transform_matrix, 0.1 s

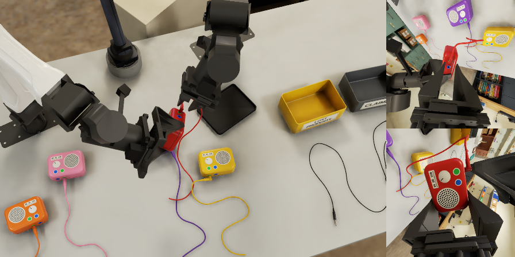R 367 -29 207, 43 76 -49, -13 58 80, 65. L 324 27 232, 14 -59 -79, 65 66 -37, 24. Camera 746 -201 1041, -40 23 -89, 49 87 1
right matrix: -0.896 -0.127 0.425 0.367 0.279 0.585 0.762 -0.029 -0.345 0.801 -0.489 0.207; gripper: 0.065
left matrix: -0.744 0.653 0.142 0.324 0.465 0.658 -0.592 0.027 -0.480 -0.374 -0.793 0.232; gripper: 0.024

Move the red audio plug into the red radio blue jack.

right matrix: -0.897 -0.126 0.425 0.367 0.279 0.585 0.762 -0.029 -0.344 0.801 -0.490 0.207; gripper: 0.055
left matrix: -0.744 0.653 0.140 0.325 0.465 0.658 -0.592 0.024 -0.479 -0.376 -0.793 0.227
